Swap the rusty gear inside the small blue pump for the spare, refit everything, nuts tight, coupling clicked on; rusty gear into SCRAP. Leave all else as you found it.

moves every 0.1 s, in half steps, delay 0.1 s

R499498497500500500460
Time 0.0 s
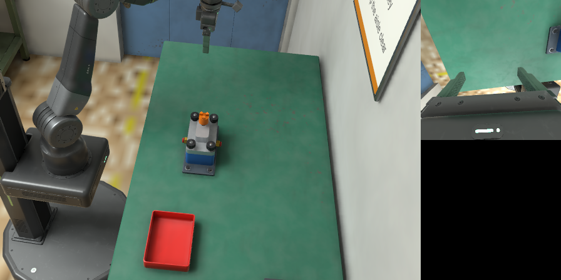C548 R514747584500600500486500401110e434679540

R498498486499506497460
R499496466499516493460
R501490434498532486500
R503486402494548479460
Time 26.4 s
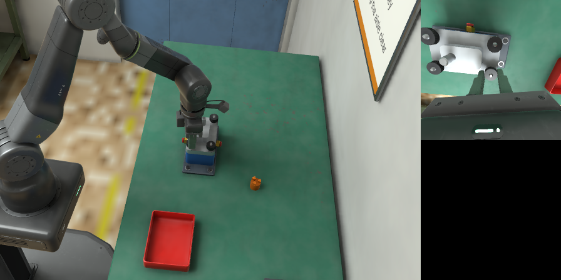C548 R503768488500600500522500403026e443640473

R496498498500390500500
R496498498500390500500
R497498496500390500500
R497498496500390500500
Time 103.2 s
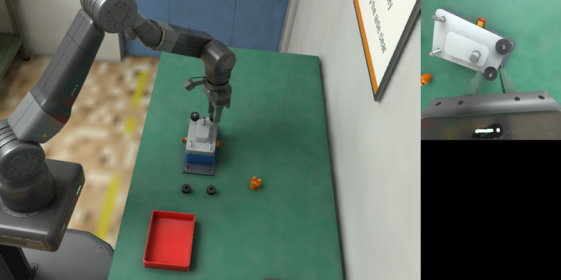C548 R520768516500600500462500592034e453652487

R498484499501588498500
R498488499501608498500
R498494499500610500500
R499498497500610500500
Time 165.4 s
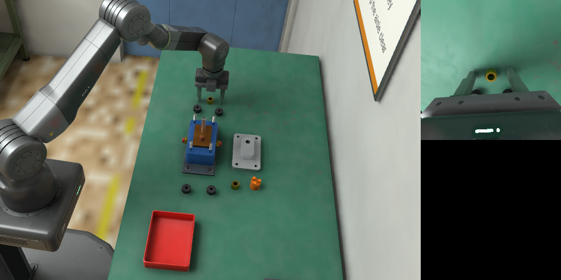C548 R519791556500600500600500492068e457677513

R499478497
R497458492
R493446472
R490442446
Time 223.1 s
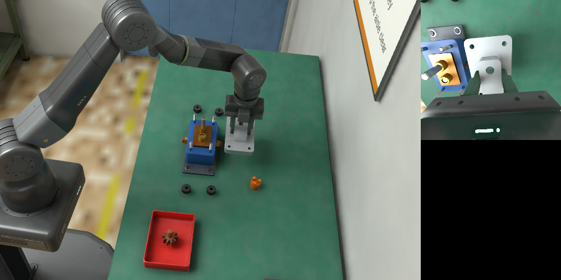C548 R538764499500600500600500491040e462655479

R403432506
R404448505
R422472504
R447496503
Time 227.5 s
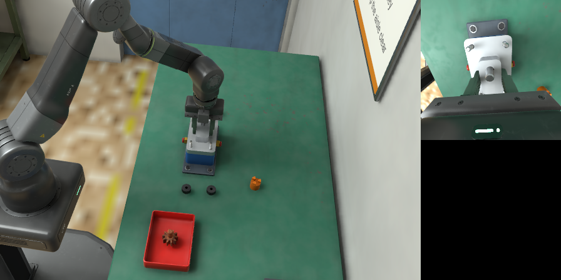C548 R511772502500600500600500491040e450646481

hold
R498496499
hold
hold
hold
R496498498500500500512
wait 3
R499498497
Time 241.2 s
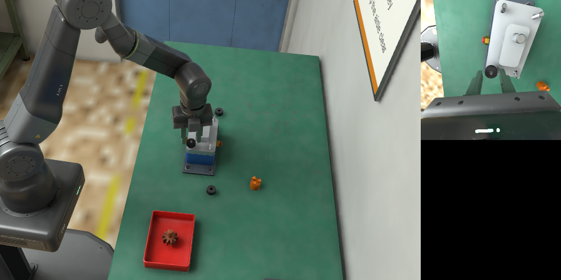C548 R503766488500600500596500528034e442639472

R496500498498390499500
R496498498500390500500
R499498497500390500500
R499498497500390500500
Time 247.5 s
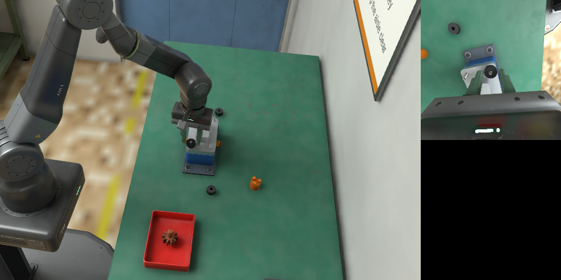C548 R503766488500600500401500512034e443639473

R498498499500390500500
R496500498500390500500
R497498496500390500500
R499498497500390500500
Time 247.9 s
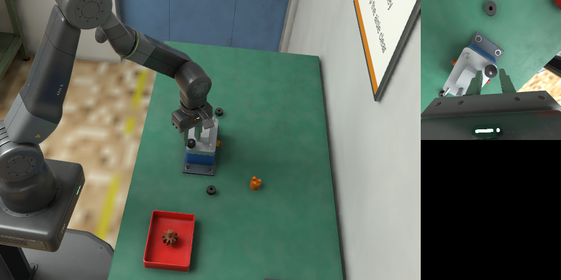C548 R503766488500600500424500435034e442639472

R498498499500390500500
R498498499500390500500
R498498499500390500500
R498500499500390500500
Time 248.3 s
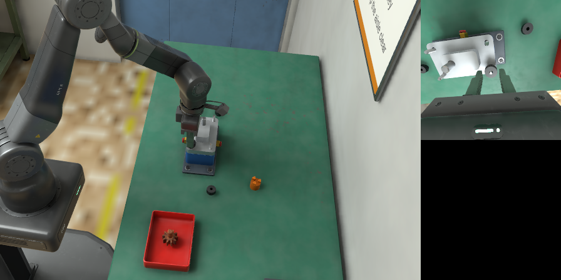C548 R503766488500600500497500400034e442639472

R498500499500390500500
R499498497500390500500
R499498497500390500500
R496498498500390500500
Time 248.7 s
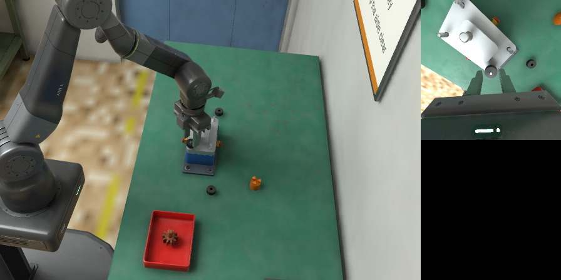C548 R503766488500600500572500431034e442639472

R496498498500388500500
R498498499500388500500
R498498499500390500500
R498500499500390500500
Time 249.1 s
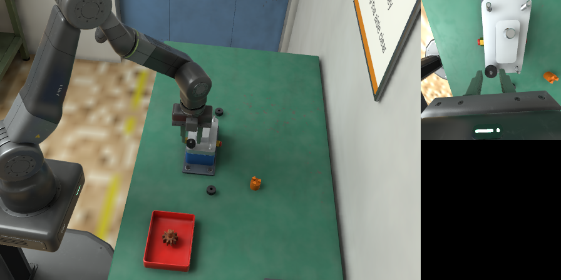C548 R503766488500600500600500507034e442639472

R499500497500390500500
R499498497500390500500
R496498498501390498500
R496498498501390498500
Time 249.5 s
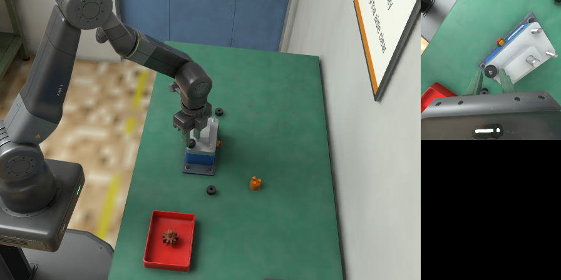C548 R503766488500600500562500579034e442639472

R498498499500390500500
R498498499500390500500
R498502499500406500500
R499510497500450500500
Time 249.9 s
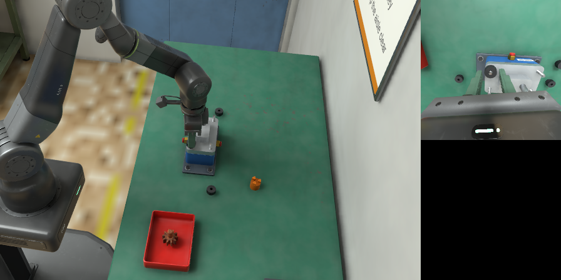C548 R503766488500600500485500599034e442639472

R499514497500486500500
R498510499
hold
hold
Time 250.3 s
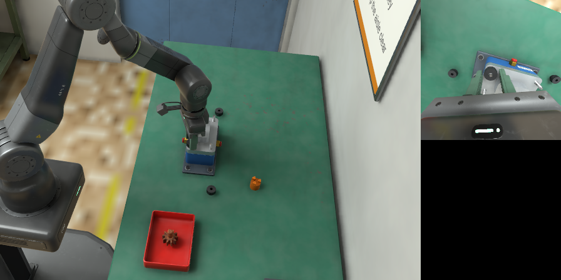C548 R503769488500600500472500596034e444640473

hold
R497498496501500498466
hold
R498498499500500500500
hold
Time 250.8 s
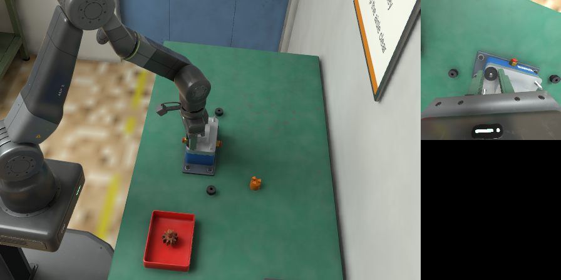C548 R503768488500600500472500596027e443640473

hold
hold
R498498499500518500500
R498498499500560500500
R499498497501594498500
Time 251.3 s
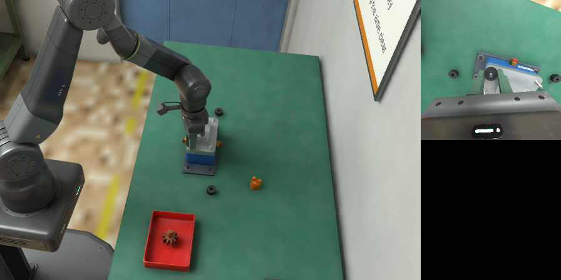C548 R503768488500600500477500597027e443640473

R499498497501608498500
R499498497500610500500
R499498497500610500500
R499498497500610500500
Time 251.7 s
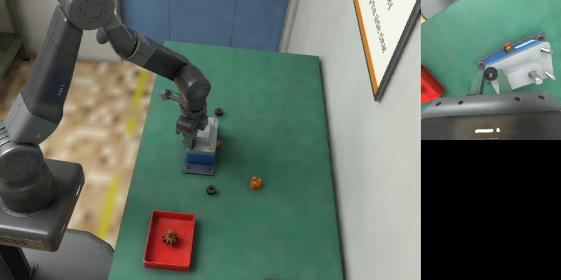C548 R503768488500600500550500586027e443640473

R499498497500610500500
R499498497500612500500
R497498496501612498500
R497498496501610498500
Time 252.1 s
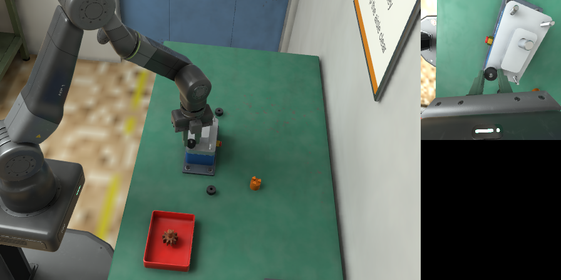C548 R503768488500600500598500521027e444640473

R497498496500610500500
R497498496500610500500
R497498496500610500500
R497498496500610500500
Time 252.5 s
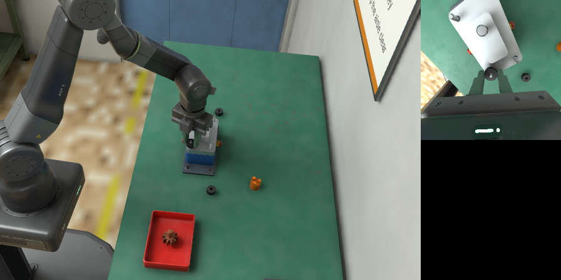C548 R503769488500600500581500442027e443640473

R497498496500610500500
R496498498500612500500
R496498498500612500500
R496498498502610501500
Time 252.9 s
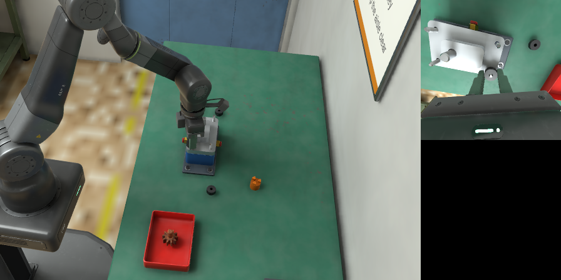C548 R503769488500600500511500401027e444640473

R496498498502610501500
R496498498501612498500
R496498498501610498500
R496498498502610501500
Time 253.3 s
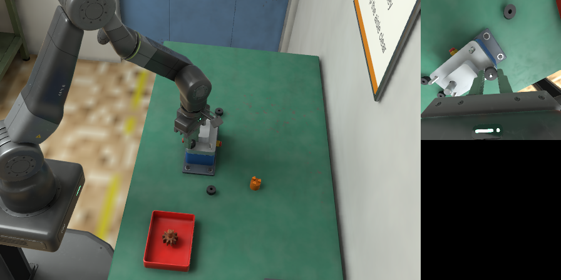C548 R503769488500600500434500425027e444640473

R496498498502610501500
R496498498501610498500
R498498499501610498500
R498498499501610498500
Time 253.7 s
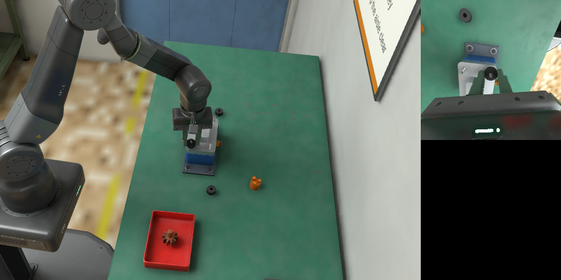C548 R503769488500600500400500498026e444640473

R498498499501612498500
R498498499501594498500
R498498499501550498500
hold
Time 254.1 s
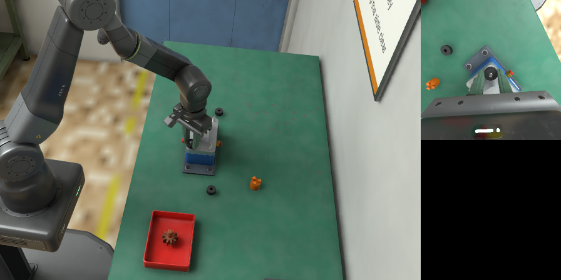C548 R503769488500600500428500569026e444640473

R498498499500502500500
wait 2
R498498499500500500510
R498498499500500500508
hold
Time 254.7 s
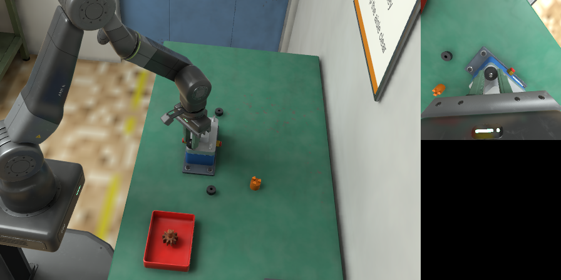C548 R503769488500600500433500574026e444640473

hold
hold
hold
R497496496500482500500
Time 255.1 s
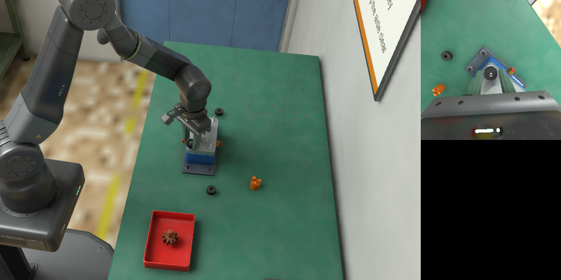C548 R503769488500600500433500574034e444640473

R497492496500440500500
R498488499500406500500
R498486499500392500500
R498488499500390500500
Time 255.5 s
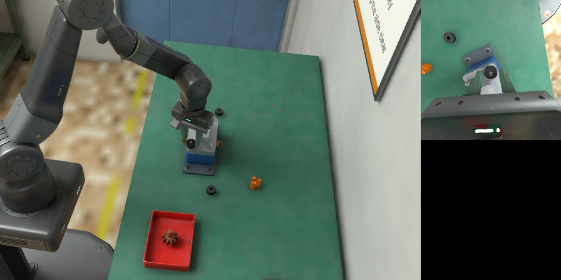C548 R503767488500600500405500532034e443639473

R496492498500390500500
R498498499500390500500
R499500497500388500500
R499498497500388500500
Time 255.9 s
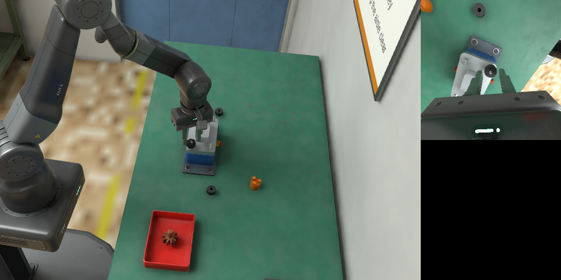C548 R503766488500600500412500452034e442639472

R496498498500390500500
R496498498500390500500
R498498499500390500500
R499498497500390500500
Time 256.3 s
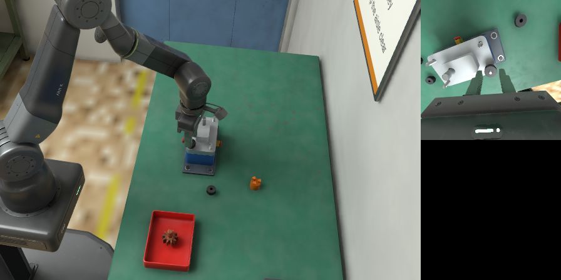C548 R503766488500600500477500403034e442639472

R498500499500390500500
R498500499500390500500
R498498499500390500500
R499498497500390500500
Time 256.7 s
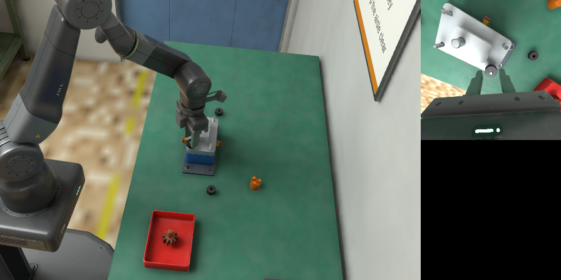C548 R503766488500600500557500418034e442639472

R499498497500390500500
R498498499500390500500
R498498499500390500500
R496498498500390500500
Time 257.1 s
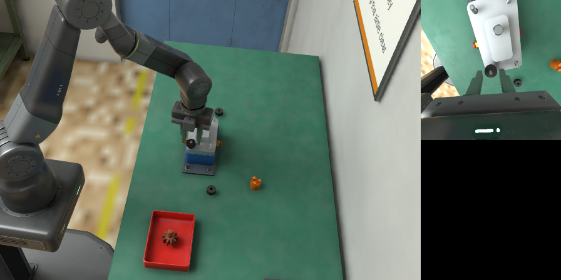C548 R503766488500600500599500486034e442639472

R496500498501390498500
R498500499501390498500
R499498497498390499500
R499498497498390499500
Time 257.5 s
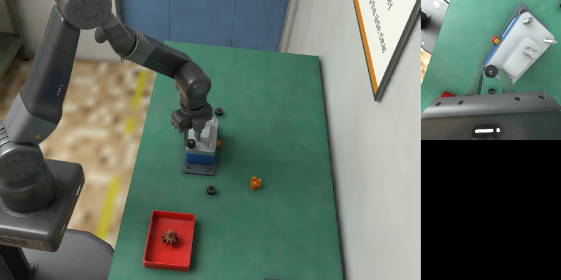C548 R503766488500600500577500564034e442639472

R498498499500390500500
R498498499500388500500
R498498499500388500500
R496502498500408500500
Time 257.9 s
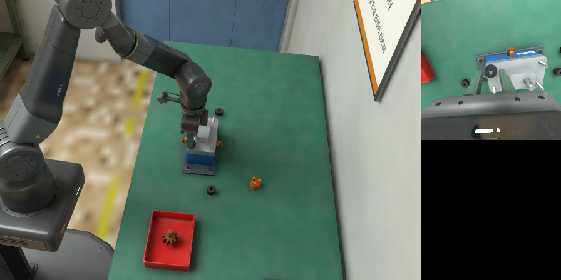C548 R503766488500600500504500600034e442639472

R498512499500450500500
R499516497
R499510497
hold
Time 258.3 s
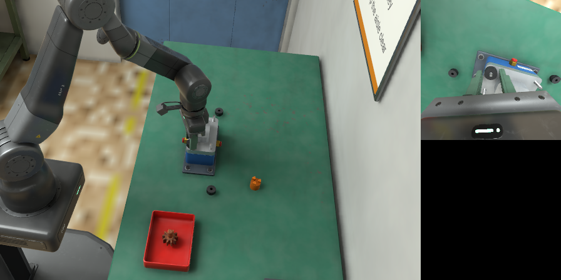C548 R503768488500600500472500596034e443640473

hold
R498498499500500500466
hold
hold
hold
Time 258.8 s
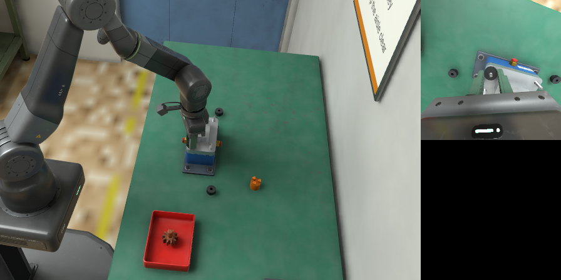C548 R503769488500600500472500596027e444640473

R496498498501504498500
R496498498501540498500
R496498498500584500500
R498498499502610501500
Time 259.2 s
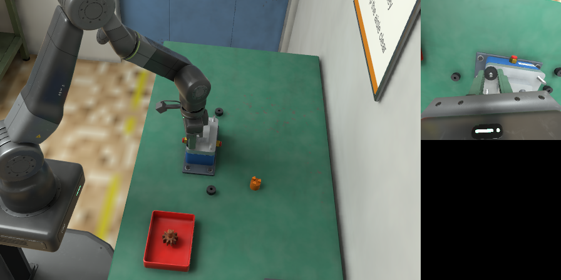C548 R503769488501600500492500600027e443640473

R498498499502616501500
R498498499500616500500
R498498499500616500500
R498498499500616500500
